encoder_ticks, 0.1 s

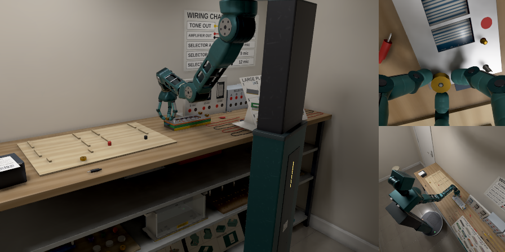R joints 17 34 72 -28 -77 -135, 570 -199 57, -1 0 -100, -46 89 1, 26, tips 0 -22 152, 19 11 151, -17 10 151. Torso joints 743. Base. Camera -476 1026 503, 57 -77 -29, -80 -60 2
2237,2430,2866,1726,1168,518,26,0,-22,152,19,11,151,-17,10,151,743,0,0,2048

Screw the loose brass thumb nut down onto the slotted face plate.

2275,2392,2934,1911,1253,208,22,0,-19,152,17,10,152,-16,9,152,743,0,0,2048
